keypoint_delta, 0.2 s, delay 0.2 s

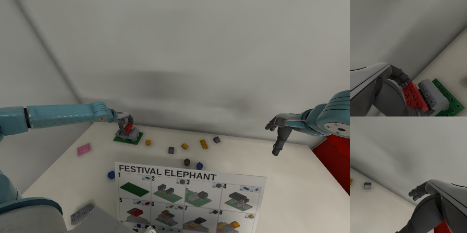R 344 328 263, 0 100 0, 40 0 92, 96, tips 15 -12 123, 21 106 124, 4 106 125. L -282 498 483, -1 100 0, -20 0 -98, 57, tips 15 -11 124, 24 -83 126, 6 -83 125. Base. Camera 587, 0 65 76, 100 0 0

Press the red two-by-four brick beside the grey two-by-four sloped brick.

R500500500 L500515499503501515496501486t502468494i499516498m499515497 B500500500
